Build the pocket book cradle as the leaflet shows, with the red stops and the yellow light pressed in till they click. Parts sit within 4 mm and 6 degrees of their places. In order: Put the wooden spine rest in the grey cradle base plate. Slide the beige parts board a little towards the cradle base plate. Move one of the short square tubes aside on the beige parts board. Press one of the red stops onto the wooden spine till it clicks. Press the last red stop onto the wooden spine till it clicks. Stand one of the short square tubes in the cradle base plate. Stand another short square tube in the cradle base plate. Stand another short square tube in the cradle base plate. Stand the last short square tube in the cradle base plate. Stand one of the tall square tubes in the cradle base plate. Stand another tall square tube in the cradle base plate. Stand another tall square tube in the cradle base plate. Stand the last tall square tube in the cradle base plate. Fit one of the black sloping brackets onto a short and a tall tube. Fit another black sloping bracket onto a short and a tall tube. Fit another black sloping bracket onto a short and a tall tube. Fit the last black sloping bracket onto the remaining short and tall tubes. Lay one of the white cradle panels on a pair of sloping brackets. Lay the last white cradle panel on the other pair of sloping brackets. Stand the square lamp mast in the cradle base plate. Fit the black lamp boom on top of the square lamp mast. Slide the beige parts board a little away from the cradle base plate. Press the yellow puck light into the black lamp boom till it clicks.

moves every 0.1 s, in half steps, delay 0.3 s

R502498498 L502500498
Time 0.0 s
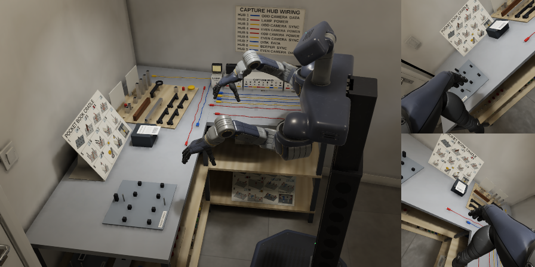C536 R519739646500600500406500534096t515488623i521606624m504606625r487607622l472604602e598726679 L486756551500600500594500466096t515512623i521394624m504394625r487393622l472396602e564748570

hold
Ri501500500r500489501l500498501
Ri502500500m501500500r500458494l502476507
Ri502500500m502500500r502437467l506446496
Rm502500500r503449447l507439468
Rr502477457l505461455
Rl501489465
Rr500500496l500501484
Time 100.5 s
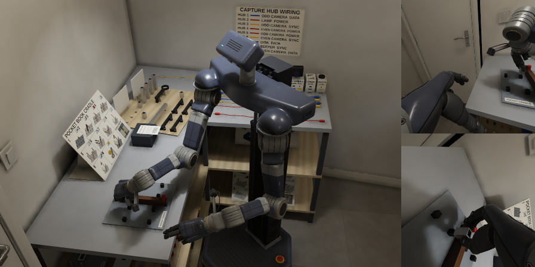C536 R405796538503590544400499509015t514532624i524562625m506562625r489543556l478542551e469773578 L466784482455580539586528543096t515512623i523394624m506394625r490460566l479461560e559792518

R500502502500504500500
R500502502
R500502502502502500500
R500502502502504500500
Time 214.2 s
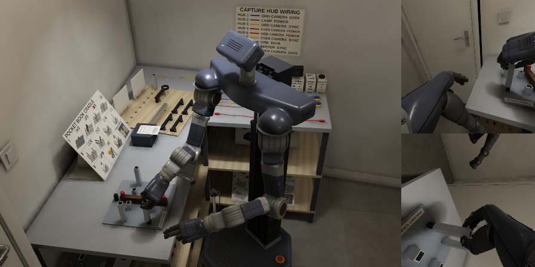C536 R430780517432572512482500402015t516531624i524561626m506561625r490543556l478542551e473786598 L466784482455580539586528543096t515512623i523394624m506394625r490460566l479461560e559792518

hold
R500500500499500496500
hold
R500498502502500498500
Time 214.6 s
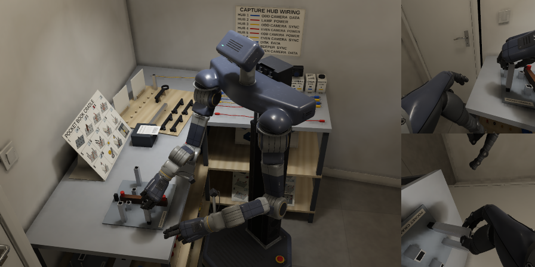C536 R430780516434574512483501401015t516531624i524561626m506561625r490543556l478542551e472785597 L466784482455580539586528543096t515512623i523394624m506394625r490460566l479461560e559792518

hold
R500502502
R500508502
R501508504
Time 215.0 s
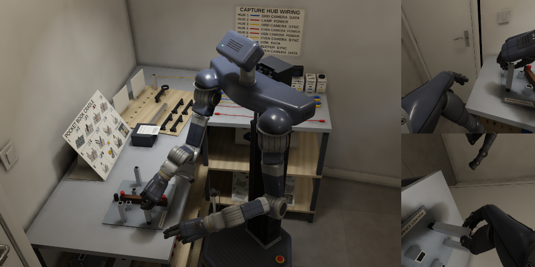C536 R430780516436576513483502401015t516531624i524561626m506561625r490543556l478542551e471785597 L466784482455580539586528543096t515512623i523394624m506394625r490460566l479461560e559792518

R503508504
R502512502
R500498502500500500500
hold
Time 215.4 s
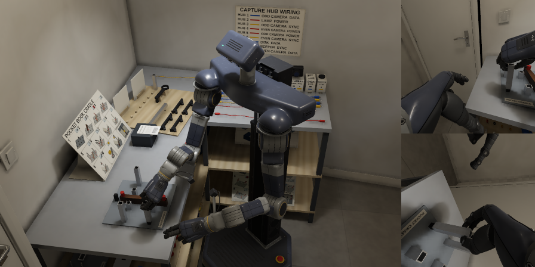C536 R430781516436576513483502401015t515531624i524561626m506561625r490543556l478542551e472785597 L466784482455580539586528543096t515512623i523394624m506394625r490460566l479461560e559792518

R498500502
hold
hold
hold
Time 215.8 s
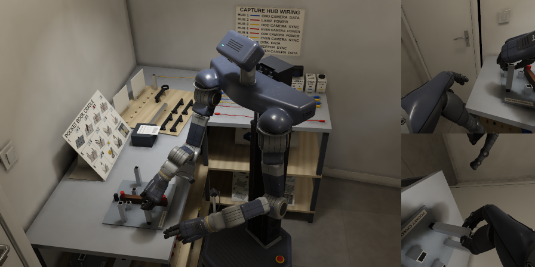C536 R430781516436575513483502401015t516531624i524561626m506561625r490543556l478542551e472785597 L466784482455580539586528543096t515512623i523394624m506394625r490460566l479461560e559792518

R500496502
R500492502
R500492502
hold
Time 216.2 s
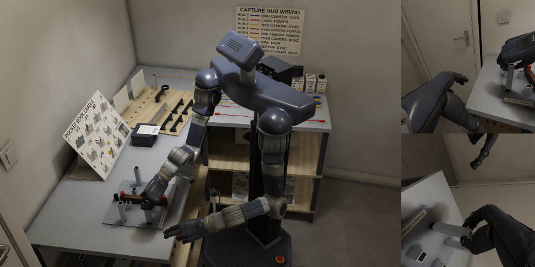C536 R430781516436575513483502401015t515531624i524561626m506561625r490543556l478542551e472785597 L466784482455580539586528543096t515512623i523394624m506394625r490460566l479461560e559792518

hold
hold
hold
Rt501516495i498490496m500493497
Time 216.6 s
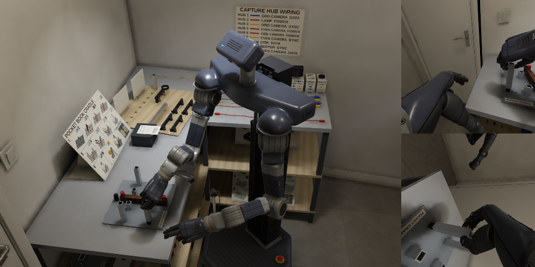C536 R430780516436576513483502401015t516531624i524561626m506561625r490543556l478542551e471785597 L466784482455580539586528543096t515512623i523394624m506394625r490460566l479461560e559792518

R500498502500498502500
hold
R503498504500498502500
R503498504498496502500
R501500504
R500504502
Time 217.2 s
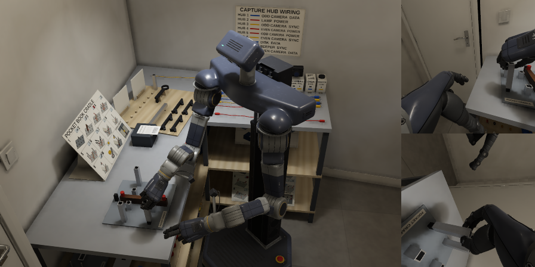C536 R430780516435575512484502401015t515531624i523561625m507561625r490543556l478542551e471785597 L466784482455580539586528543096t515512623i523394624m506394625r490460566l479461560e559792518

R500508502
R500510502
R500510502
R503512504
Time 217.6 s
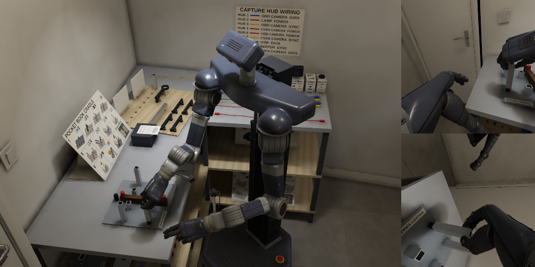C536 R430780516434574511486502401015t515531624i523561625m507561625r490543556l478542551e472786598 L466784482455580539586528543096t515512623i523394624m506394625r490460566l479461560e559792518

R500498502
hold
hold
hold
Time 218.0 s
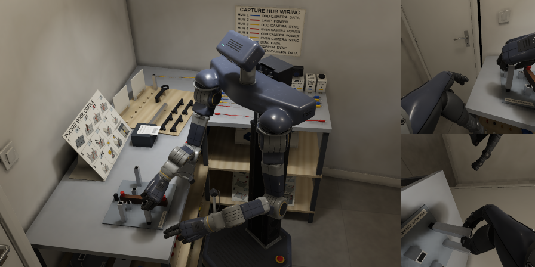C536 R430781516434574510486501401015t514531624i523561625m506561625r490543556l478542551e473786599 L466784482455580538586528543096t515512623i523394624m506394625r490460566l479461560e559792518

hold
R503498504
Rt503516495i499491497
R500492502
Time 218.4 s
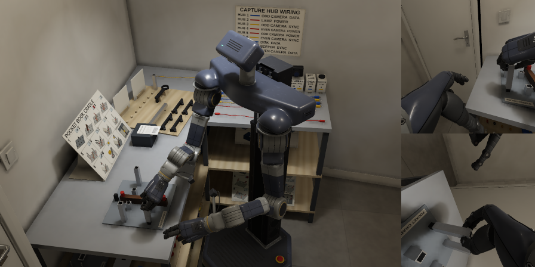C536 R430781516434574511486502401015t515531624i523561625m507561625r490543556l478542551e472786598 L466784482455580539586528543096t515512623i523394624m506394625r490460566l479461560e559792518

R500488502
hold
R503496504
hold
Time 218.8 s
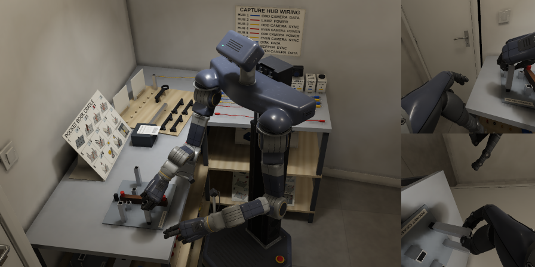C536 R430781516434574511486502401015t515531624i523561625m507561625r490543556l478542551e472786598 L466784482455580539586528543096t515512623i523394624m506394625r490460566l479461560e559792518

R500498502
hold
R500500502502502500500
R500500502502502502500
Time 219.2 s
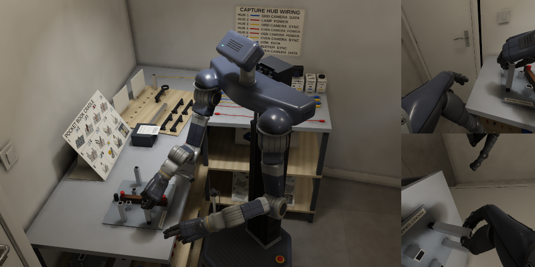C536 R430780516434574511486502401015t515531624i523561625m507561625r490543556l478542551e472786598 L466784482455580539586528543096t515512623i523394624m506394625r490460566l479461560e559792518

hold
R502500502500502502500
hold
R500500500500502500500
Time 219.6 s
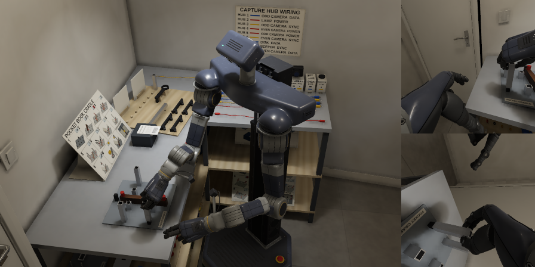C536 R430780516434574512485503401015t515531624i523561625m507561625r490543556l478542551e472785597 L466784482455580539586528543096t515512623i523394624m506394625r490460566l479461560e559792518

R500504500500502500500
R500506502
R501508504
R501508504
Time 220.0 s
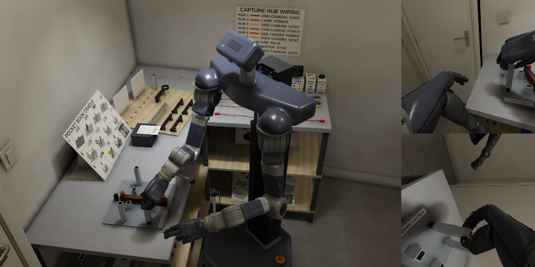C536 R430780516434574514483503401015t515531624i523561625m507561625r490543556l478542551e472785597 L466784482455580539586528543096t515512623i523394624m506394625r490460566l479461560e559792518

R500510502
R500510502
R500508502
R500508502
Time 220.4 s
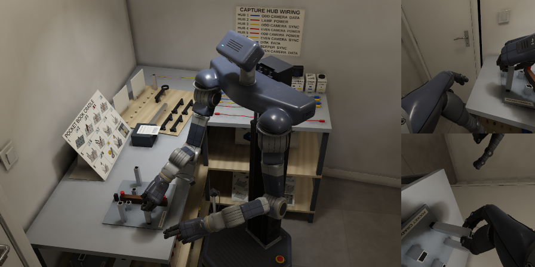C536 R430782516433573514483503401015t515531624i523561625m507561625r490543556l478542551e472786598 L466784482455580539586528543096t515512623i523394624m506394625r490460566l479461560e559792518

R500508502
R502508502
R503508504
R501508504
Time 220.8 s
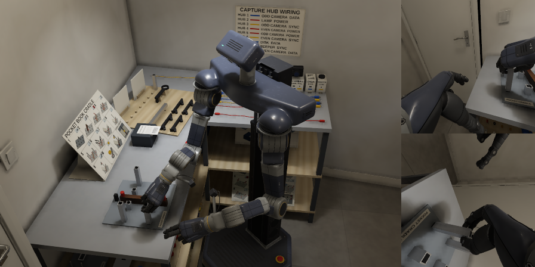C536 R430785516434573514483503401015t515531624i523561625m507561625r490543556l478542551e473786599 L466784482455580539586528543096t515512623i523394624m506394625r490460566l479461560e559792518

R500504502
hold
hold
Rt504517495
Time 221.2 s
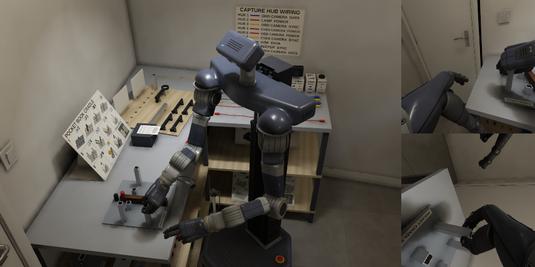C536 R430786516433573514483503401015t515531624i523561625m507561625r490543556l478542551e474787600 L466784482455580539586528543096t515512623i523394624m506394625r490460566l479461560e559792518

Rt503513496i499494498m499495497
Rt501504499i500498499m500498499
Rt500499500i500501500m500501500
Rt500498500i500502500m500502500
R500502502t500497500i500503500m500503500
Rt500496500i500504500m500504500
Rt500495500i500506500m500506500r500498504l501498502
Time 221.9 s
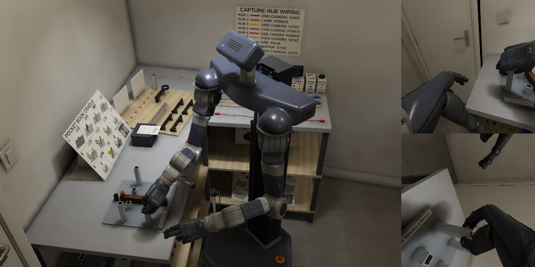C536 R430786516433573514483503401018t515529624i523562625m507562625r490543556l478542551e474787600 L466784482455580539586528543096t515512623i523394624m506394625r490460566l479461560e559792518

Rm500505500r500499503l500499503
Rr500498507l501498505
Rr500500504
R500494502r500500504l500500502
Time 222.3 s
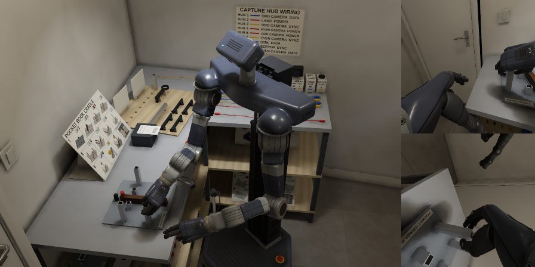C536 R430787516434573514483503401028t515525624i523568625m506568625r490542558l478541552e474787600 L466784482455580539586528543096t515512623i523394624m506394625r490460566l479461560e559792518

R500476502r500500502l500500502
R499454506t501496500i500504500m500504500r500500502
R494442524502504502500r500500502l500500502
R486438545502508502500t500497500r500500502
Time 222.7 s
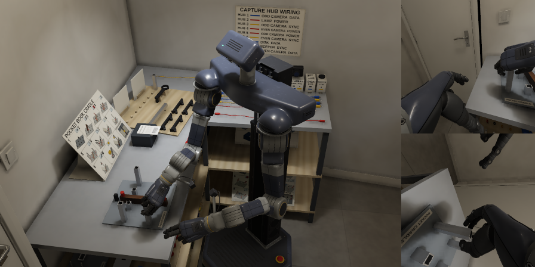C536 R430786516434573514483503401031t514524624i523569625m506570625r490541563l478540556e474787600 L466784482455580539586528543096t515512623i523394624m506394625r490460566l479461560e559792518

R475450572500512502500r500499501l500500501
R469464592500514502500r500499501
R468470598502516502500
R466470598503518504500l501499501
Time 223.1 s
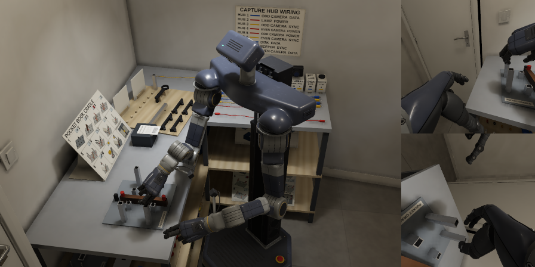C536 R428774523433573517479503402038t515520624i523573625m507573625r490541566l478540559e471785596 L466784482455580539586528543096t515512623i523394624m506394625r490460566l479461560e559792518

R466470598503518504500
R466470600503518504500
R468470600503516504500
R468470598503516504500
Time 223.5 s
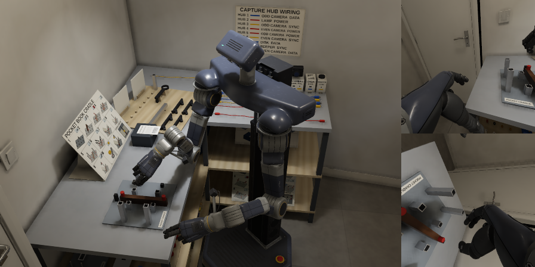C536 R422768541434572524469504405039t515520624i523573625m507573625r490540566l478539559e471787602 L466784483455580539586528543096t515512623i523394624m506394625r490460566l479461560e559792518

R468470596501518504500
R466470598501518504500
R468470598502518502500
R470470597502518502500
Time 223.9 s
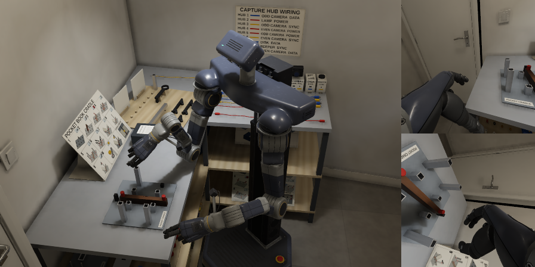C536 R414761566436569534457504410039t515520624i523573625m507573625r490540566l479539560e470788607 L466784483455580539586528543096t515512623i523394624m506394625r490460566l479461560e559792518

R472472599503518504500
R475474601503516504500
R477474602501516504500
R479478604501518504500
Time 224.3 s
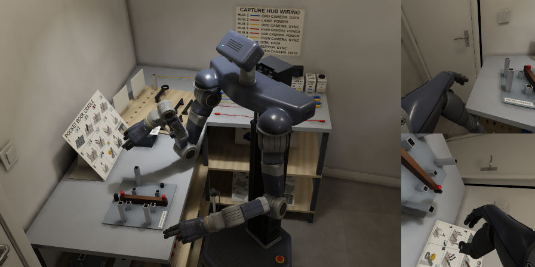C536 R407754587440568543445504417039t515520624i523573625m507573625r490540566l479539560e466787610 L466784482455580539586528543096t515512623i523394624m506394625r490460566l479461560e559792518

R481478603503518504500
R485480603503518504500
R490482604501518504500
R492484605501518504500
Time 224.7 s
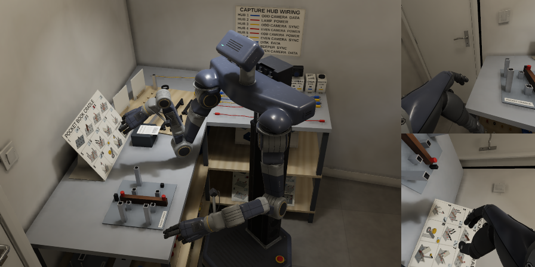C536 R403749610444566550435503424039t515520624i523573625m507573625r490540566l479539560e462785614 L466784483455580539586528543096t515512623i523394624m506394625r490460566l479461560e559792518

R494486607503518504500
R496486607503520504500
R500488606503520504500
R502490606503518504500
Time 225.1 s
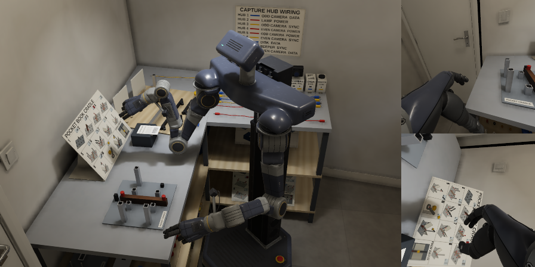C536 R400746633450564558425502434039t515520624i523573625m507573625r490540566l479539560e458783620 L466784483455580539586528543096t515512623i523394624m506394625r490460566l479461560e559792518

R506492607503518504500
R508494606501518504500
R510496606501518504500
R514498605503518504500
